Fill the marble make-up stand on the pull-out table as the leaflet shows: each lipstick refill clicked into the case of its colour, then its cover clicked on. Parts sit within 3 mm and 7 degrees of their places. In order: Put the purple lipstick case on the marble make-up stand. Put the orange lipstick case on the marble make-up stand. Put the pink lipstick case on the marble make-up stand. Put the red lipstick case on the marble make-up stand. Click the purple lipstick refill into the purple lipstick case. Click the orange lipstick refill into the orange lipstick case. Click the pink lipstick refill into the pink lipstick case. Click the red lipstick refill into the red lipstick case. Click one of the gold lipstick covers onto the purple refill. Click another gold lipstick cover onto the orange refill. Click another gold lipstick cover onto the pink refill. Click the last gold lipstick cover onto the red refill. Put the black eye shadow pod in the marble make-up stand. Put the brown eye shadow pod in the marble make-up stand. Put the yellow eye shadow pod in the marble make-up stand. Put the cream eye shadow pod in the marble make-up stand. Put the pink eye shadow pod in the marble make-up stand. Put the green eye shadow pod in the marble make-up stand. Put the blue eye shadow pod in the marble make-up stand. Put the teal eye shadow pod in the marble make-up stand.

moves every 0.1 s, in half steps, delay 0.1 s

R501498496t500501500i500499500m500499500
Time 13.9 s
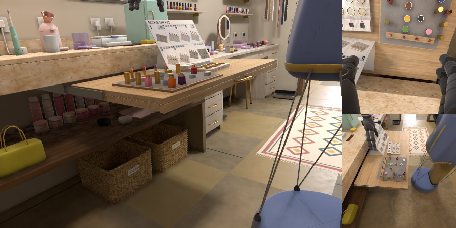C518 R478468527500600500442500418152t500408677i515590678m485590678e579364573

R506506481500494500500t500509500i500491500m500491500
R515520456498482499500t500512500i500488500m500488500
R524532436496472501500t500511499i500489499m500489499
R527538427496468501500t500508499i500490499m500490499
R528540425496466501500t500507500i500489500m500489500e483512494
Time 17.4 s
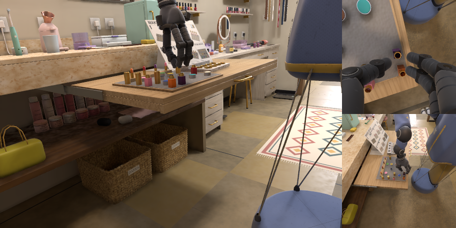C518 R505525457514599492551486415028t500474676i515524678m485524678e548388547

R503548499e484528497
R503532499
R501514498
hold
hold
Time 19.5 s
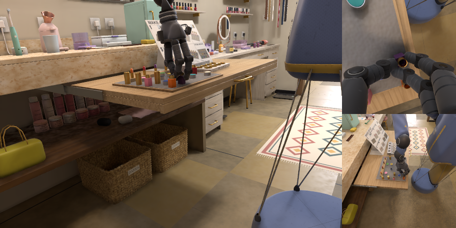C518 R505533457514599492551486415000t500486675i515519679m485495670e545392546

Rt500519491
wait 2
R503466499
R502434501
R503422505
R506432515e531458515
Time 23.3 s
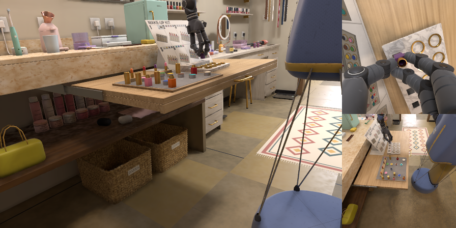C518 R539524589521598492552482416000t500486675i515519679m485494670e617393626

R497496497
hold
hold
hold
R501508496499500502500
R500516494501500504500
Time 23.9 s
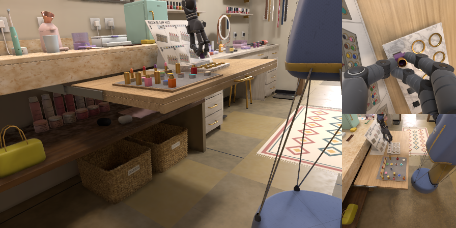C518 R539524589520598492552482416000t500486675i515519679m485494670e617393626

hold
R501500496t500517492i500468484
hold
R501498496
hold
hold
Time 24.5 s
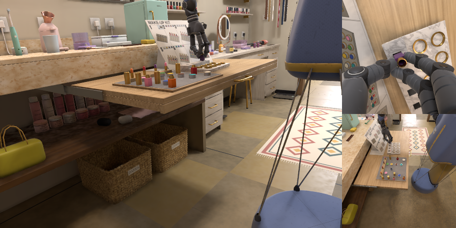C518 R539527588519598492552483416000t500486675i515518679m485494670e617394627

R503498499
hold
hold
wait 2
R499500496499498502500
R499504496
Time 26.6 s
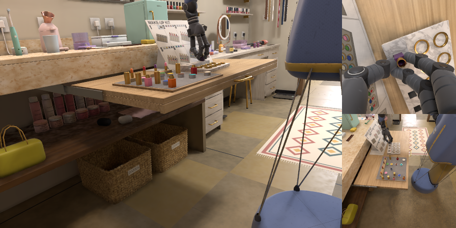C518 R539529588518598492553484417000t500485676i515517679m485494670e617396627

hold
R501498496
hold
Rt500514495i500476489
Rt500505498i500491497
Rt500499500i500501500m500501500
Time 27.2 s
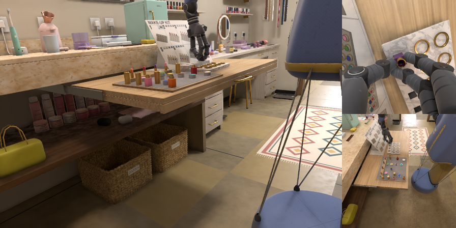C518 R539529588518598492553484417000t500485676i515518679m485494670e617396628

Rt500498500i500502500m500502500
Rt500497500i500503500m500504501
Rt500495500i500503499m500505501
Rt500488501i500507499m500517505
Rt500487501m500519505
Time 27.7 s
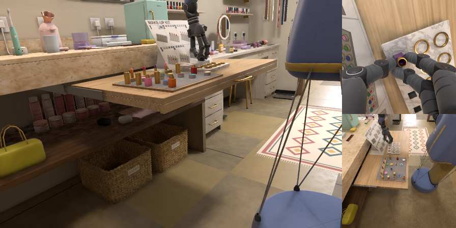C518 R539529588518598492553484417009t500480675i515523679m485500672e617396628

Rt500487501i500502499m500522505
Rt500491501i500499500m500515504
Rt500501501i500498500m500510503
Rt500505500e501518509
Re504536518
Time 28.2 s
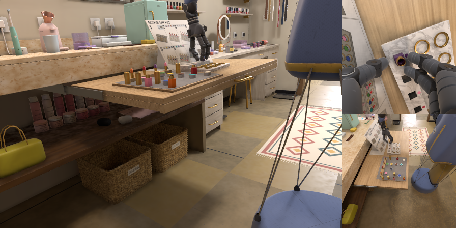C518 R539529588518598492553484417031t500471677i515525678m485523678e617397628

Re507546523
Rm500501500e505550523
Rt500501500e503550522
Re504548520
Re502546518
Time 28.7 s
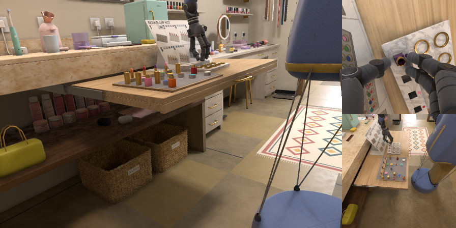C518 R539529588518598492553483417029t500474677i515525678m485524678e619409634

hold
Re497494497
Re495478490
R499492496e498472489
R501468498e503448480
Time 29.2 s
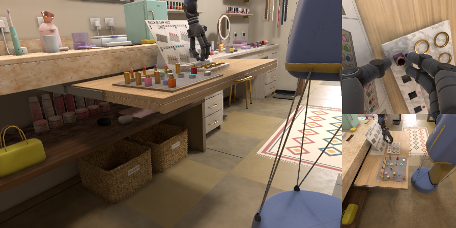C518 R539530588518598492553483417028t500474677i515525678m485524678e619407633

R499444496500498500500e506438477
R495438477500492500500e497452478
R488452454500488500500e480470478
R478466427500482500500e459478471
R471478406500478500500e442482466
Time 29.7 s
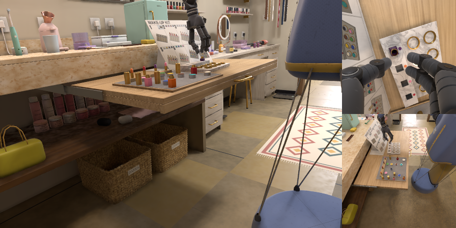C518 R536517579518598494561484422028t500474677i515525678m485524678e615395626

R470488395500476500500e431486460
R469492392499476502500e428488457
R470496395499476502500
R473496394499476502500
R471498391497476501500
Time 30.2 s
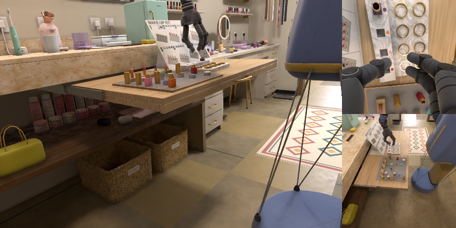C518 R529515554518598498576485436028t500474677i515525678m485524678e595391613

R470498395498476499500e427494441
R468498394500474500500e427490435
R469496392499474502500e430492432
R471496391497474501500e434496433
R471498393497474501500e435498429
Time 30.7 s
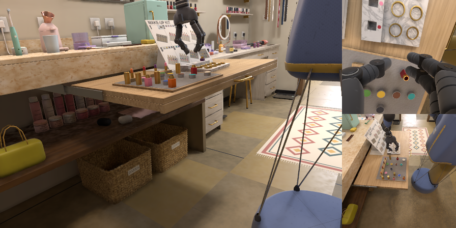C518 R521515525518598502589485456028t500474677i515525678m485524678e575388593

R470498395499474502500e436498426
R470498395499474502500e440498421
R471496393499474502500e445498418
R471496393497476501500e448500417
R470498395497476501500
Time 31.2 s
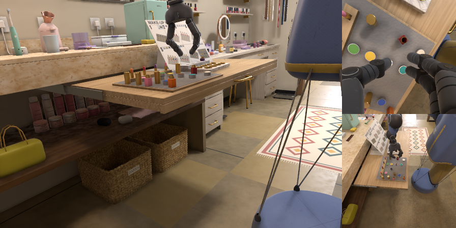C518 R512515493517598506597485482028t500474677i515525678m485524678e559386569

R470498395499474502500
R471498393499474502500
R471498393497476501500
R470498395497476501500e467502404
R472500396499476502500e473498398
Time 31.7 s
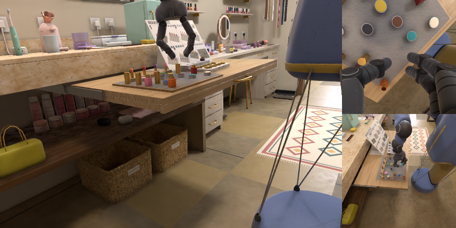C518 R504515465515599509599485506028t500474677i515525678m485524678e547386542

R475508401499478502500e468524415
R481510426499484502500e465544452
R491506465497492501500e480532485
Re495510503
R505498504499500502500
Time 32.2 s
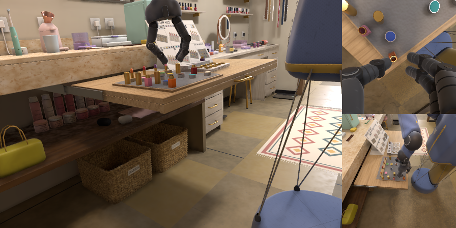C518 R499517449513599510597485518028t500474677i515525678m485524678e542391529

R504496501
hold
hold
R502498501
hold
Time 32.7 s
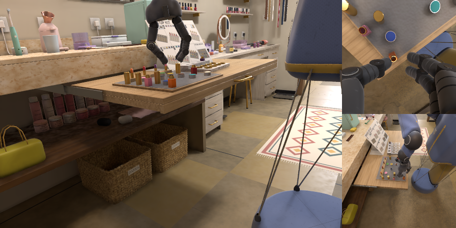C518 R500517449512599510597486518028t500474677i515525678m485524678e542391529

hold
R502498501
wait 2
R503498503 B500500501
R504498508500502500500 B500500504
R501498515500504500500 B500500508
R501498523500504500500 B500500511
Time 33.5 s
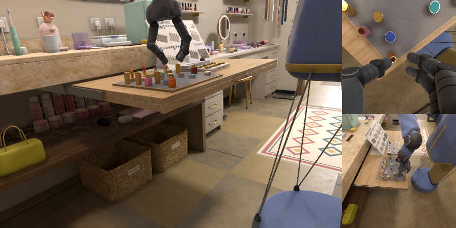C518 R500517450513599510597486517028t500474677i515525678m485524678e541391530

R502498530500506500500 B500500514
R503498535500506500500 B500500517
R502498539500508500500 B500500520
R501498540500508500500 B500500521
R504498539502508501500 B500500521
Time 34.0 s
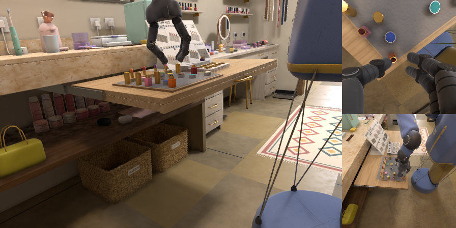C518 R500517450512599510597486518028t500474677i515525678m485524678e537392533

R504498539502508501500 B500500520
R503498535500508500500 B500500519
R502498532500506500500 B500500517
R502498526500504500500 B500500515
R502498520500504500500 B500500511
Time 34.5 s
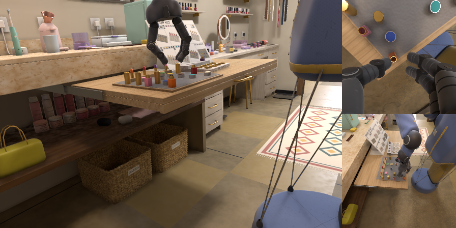C518 R500517449512599510597486518028t500474677i515525678m485524678e533392534

R502498513 B500500507
hold
hold
hold
R498508489500496500500
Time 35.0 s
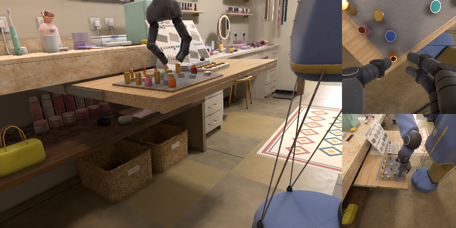C518 R500517449512599510597486519028t500474677i515525678m485524678e532392534

R496518482500494500500
R494518479500494500500
R497512484500496500500
R498506493
hold
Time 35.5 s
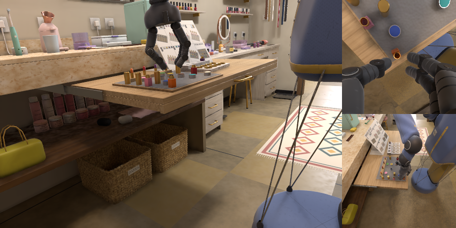C518 R498521446512599510596486522028t500474677i515525678m485524678e530395530

R503498499
hold
hold
hold
R501518498500502500500
R499538497500504500500
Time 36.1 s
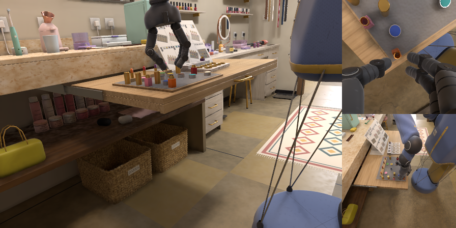C518 R499521445512599510596486522028t500474677i515525678m485524678e530396530

R499546497500504500500
R501540498
R502530501
R504520501
R503508499
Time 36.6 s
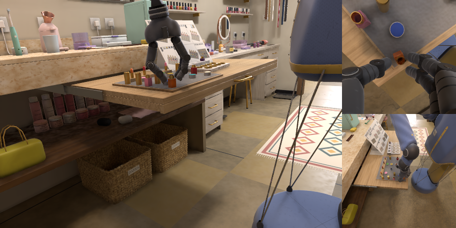C518 R498533445513599510597486520028t500474677i515525678m485524678e527403530

R501502498
hold
hold
Rt500504500i500496500m500496500
Rt500505500i500495500m500495500
Rt500505500i500495500m500495500
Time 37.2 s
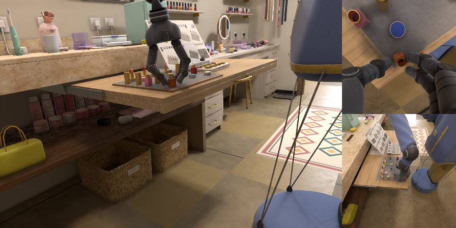C518 R498533445512599510597486520023t500477677i515522678m485522678e526403530

Rt500505500i500495500m500495500
Rt500505500i500495500m500495500
Rt500505500i500495500m500495500
Rt500499500i500499500m500495500
Rt500499500m500495500
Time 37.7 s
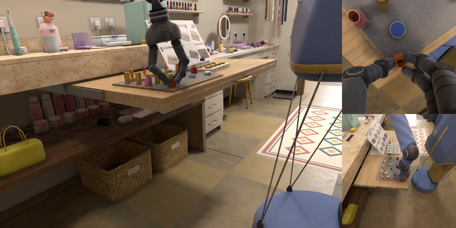C518 R498533445512599510597486520013t500481677i515519679m485514678e526403530

Rm500495500
Rm500495500
Rt500501499i500498499m500498499
Rt500511496i500491497m500494497
Rt500520491i500483493m500487493
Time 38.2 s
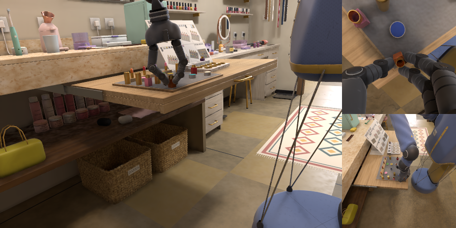C518 R498533445512599510597486520009t500481676i515518678m485509677e526403530

Rt500526487i500478490m500483491
Rt500523488i500477490
Rt500522489i500474489m500493497
Rt500520490i500474489m500494497
hold
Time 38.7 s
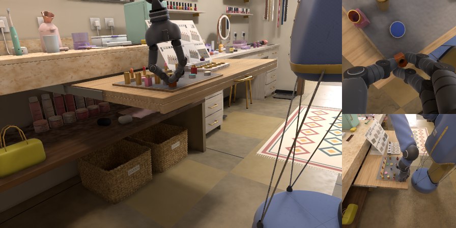C518 R498533445512599510597486520000t500486674i515519678m485498672e526403530

Rt500520491
hold
hold
R503464499
R502432501
R503422505500504500500e524450510
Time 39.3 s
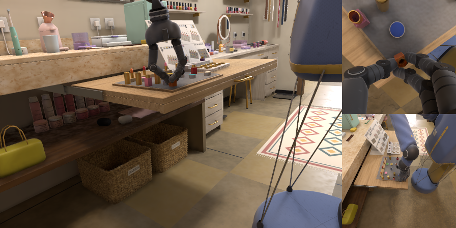C518 R498528445512599510597486520000t500486675i515519678m485498672e528399531

R508432515500508500500e526452515
R512446544500516500500e537440534
R519464576501522498500e538452563
R526478598501526498500e534478592
R530490605501528498500
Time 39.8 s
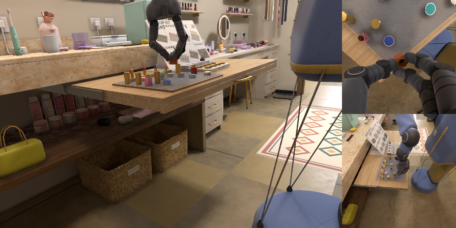C518 R501514457513599508599486507000t500486675i515519678m485498672e538386544

R530496610501528498500
R529498607501530498500
R530498605503530499500
R530498605503530499500i500473488m500493497e548506596
R530498605503530499500e554506596
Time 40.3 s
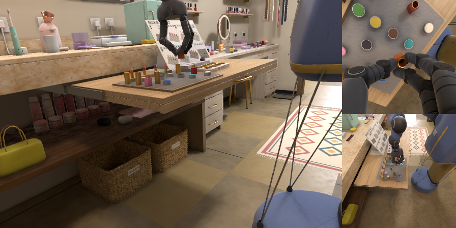C518 R509514490515599504596486476000t500486675i515519678m485498672e549388575

R529498607503530499500e559510594
R529500607501530496500e562512591
R528498604501532498500
R528498604503532499500e569508583
R529498607503530499500e578482562
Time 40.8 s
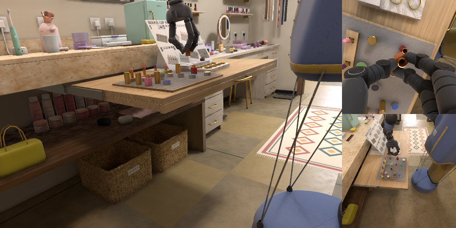C518 R516514517517599500586485452000t500486675i515519678m485498673e568391601

R530498605503530499500e581478555
R530496605501530498500e582500564
R529498607501530498500e579516567
R529500607503530499500e577518564
R530498605503530499500e578520558
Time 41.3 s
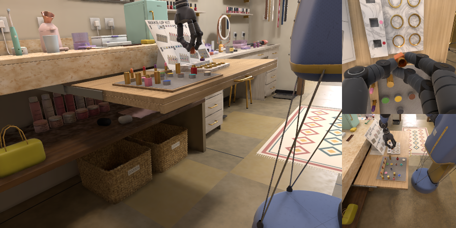C518 R525514550517598495567484427000t500486675i515519678m485498673e591390618

R528500604503528499500e577522554
R527506600503526499500e571524547
R525512589503524499500e560526541
R517522563503518499500e538526530
R510524533503512499500i500472488e514522515
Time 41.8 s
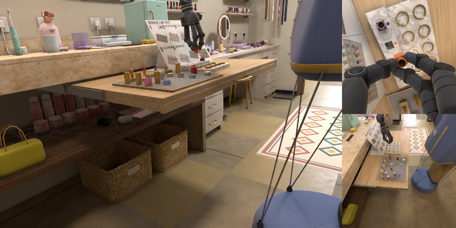C518 R531517576516598491547484413000t500486675i515519678m485497672e609396631

R505516510503506499500
hold
hold
hold
hold
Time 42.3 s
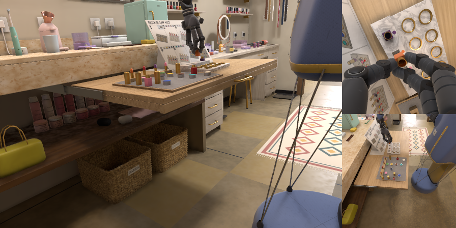C518 R531519577516598491545484412000t500486675i515519679m485497672e610398632

hold
R499498496
R497496495
R499496496
hold
Rt500519492i500471487
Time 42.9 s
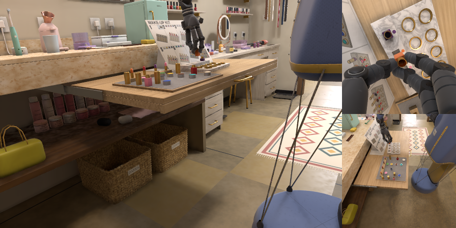C518 R531519577516598491545485412000t500486675i515519679m485497672e609398631

hold
R501506498501500503500
R501524498503498505500
R503532499503498505500
R501526498
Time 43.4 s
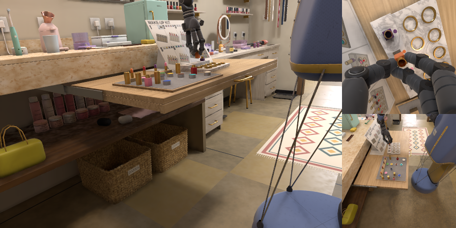C518 R531525577514599492546487412000t500486676i515519678m485495671e609400633

R501514498502500501500
R501504496
hold
hold
hold
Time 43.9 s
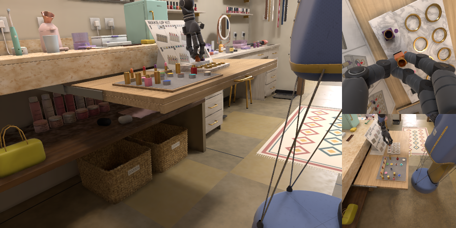C518 R531526577514599493546487412000t500486676i515519678m485495671e608401633

R501498498501500503500
R501500498503498505500
R503504497503498505500
R503506497
hold
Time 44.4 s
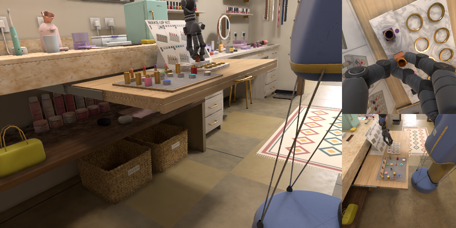C518 R531528577511599494547490413000t500486676i515519678m485495671e609402633

hold
hold
R501502498
R501506498
R501506498e494502498
R501504496
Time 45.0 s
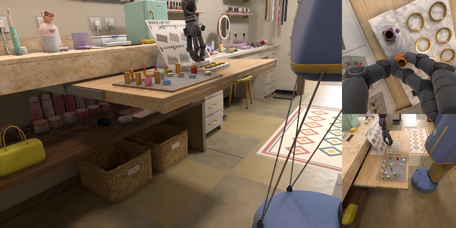C518 R531529577511599494547490413000t500486676i515519678m485495671e609403633

R501500496
hold
Ri500470486
hold
Rt500514494i500477491m500497499
Rt500505498i500492497m500499499
Rt500499500i500501500m500501500
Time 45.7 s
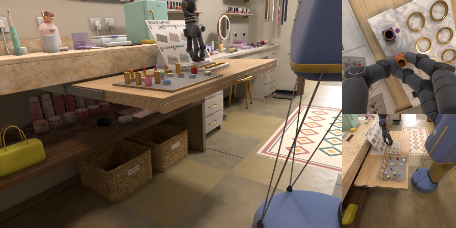C518 R531530577511599494547490413000t500486676i515519679m485495671e609403633

Rt500498500i500502500m500502500
Rt500497500i500503500m500504501
Rt500496500i500503500m500505501
Rt500491500i500508499m500516503
Rt500491501i500506499m500518504
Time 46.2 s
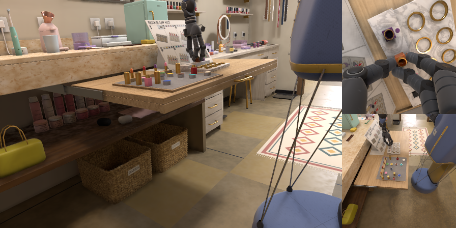C518 R531530577511599494547490413010t500481676i515525679m485501672e609402633

Rt500491501i500502499m500522505
Rt500496501i500497500
Rm500510503
Rt500501500
Rm500503501
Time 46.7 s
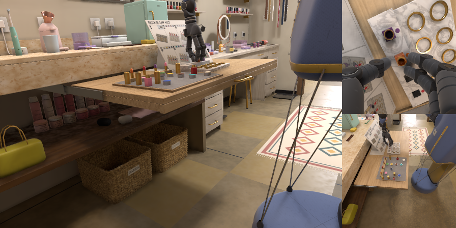C518 R531530577511599494547490413028t500474677i515525678m485523678e609403633

hold
R501492498
R501468498
R498444493500498500500
R490440473500492500500
R477450450501484498500e465468471
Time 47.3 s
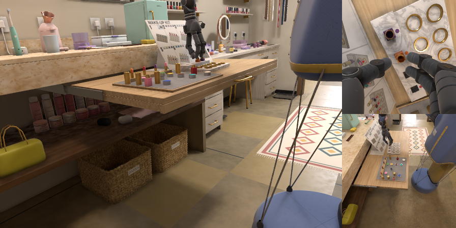C518 R530521575511599494550490414028t500474677i515525678m485524678e610398632

R464468425501478498500e436468457
R456480405500476500500e420476450
R453490395500474500500e413482445
R453494395498474499500e410488440
R453496395498472499500e413492439
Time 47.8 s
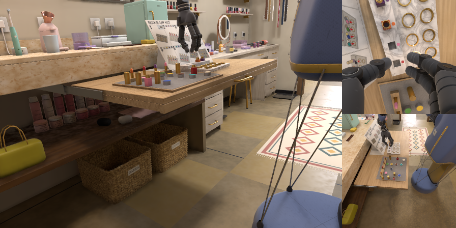C518 R520516554513599497566490426028t500474677i515525678m485524678e588390616

R454496398498472499500e416494436
R453496395498472499500e417494432
R453498395497472501500e423496429
R453498395497472501500e424496424
R454496398500474500500
